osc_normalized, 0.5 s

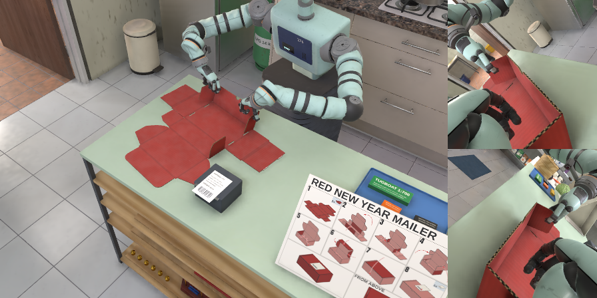R 526 -103 72, 0 0 -100, 4 100 0, 25, tips 16 12 90, 14 63 91, 5 36 62. L 529 114 71, 0 0 -100, -2 100 0, 26, tips 15 -12 90, 13 -63 92, 5 -37 62. Base. Camera 1414 921 1102, -48 -51 -71, -73 68 1

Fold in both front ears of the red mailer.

[-0.029, -0.034, 0.163, 0.001, 0.003, -0.199, 0.14, 0.002, -0.031, 0.017, 0.000, 0.025, 0.000, 0.000, 0.000, 0.000, -0.030, 0.037, 0.162, 0.000, 0.003, 0.206, 0.15, 0.013, 0.030, 0.013, -0.006, -0.025, 0.000, 0.000, 0.000, 0.000, 0.000, 0.000, 0.000]
